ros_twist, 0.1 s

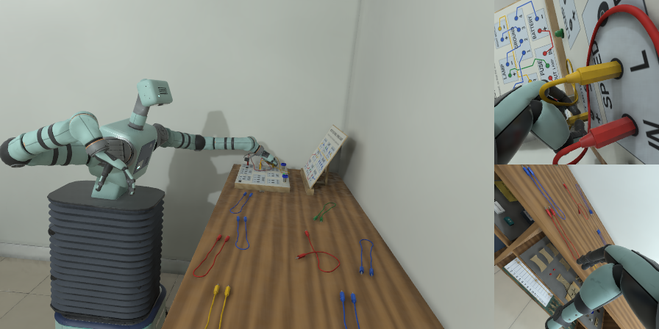R 243 -552 191, -1 -15 -99, 100 -1 -1, 81, tips 13 -10 103, 18 89 104, 3 90 105. L 723 545 46, 45 59 -67, -81 59 -2, 1, tips 13 -29 90, 15 -47 93, 6 -38 52. Base. Camera 672 -1568 543, -5 97 -23, 100 7 7

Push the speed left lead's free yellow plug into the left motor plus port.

right_twist: {linear: {x: 0.000, y: 0.000, z: 0.000}, angular: {x: 0.00, y: 0.00, z: 0.00}}
right_gripper: {position: 0.081}
right_thumb: {thumb_x: 0.000, thumb_y: 0.000, thumb_z: 0.000}
right_index: {index_x: 0.000, index_y: 0.000, index_z: 0.000}
right_middle: {middle_x: 0.000, middle_y: 0.000, middle_z: 0.000}
left_twist: {linear: {x: -0.001, y: 0.003, z: -0.026}, angular: {x: 0.00, y: 0.00, z: 0.00}}
left_gripper: {position: 0.000}
left_thumb: {thumb_x: 0.000, thumb_y: 0.000, thumb_z: 0.000}
left_index: {index_x: 0.000, index_y: 0.000, index_z: 0.000}
left_middle: {middle_x: 0.000, middle_y: 0.000, middle_z: 0.000}
cmd_vel: {linear: {x: 0.000, y: 0.000}, angular: {z: 0.00}}
